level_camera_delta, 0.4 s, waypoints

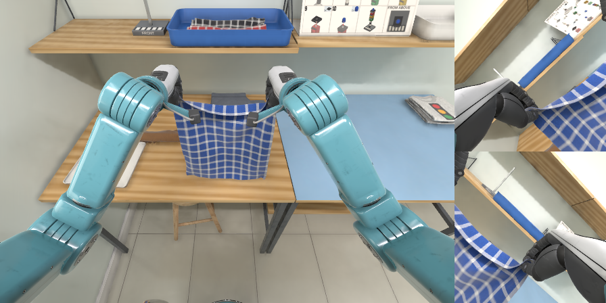R 110 298 435, -1 87 50, -1 -50 87, 0, tips 16 41 122, 20 54 124, 4 53 123. L -127 297 439, -1 87 49, 1 49 -87, 0, tips 15 -43 123, 21 -54 125, 4 -53 124. Base. Head 0 49. Camera 1454, 0 75 66, 100 0 0

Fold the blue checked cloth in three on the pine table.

R509493504497501500500t501508497i500493497m500499500 L508492500500500500500t501491496i499508497m500501499 B501500500 E500499
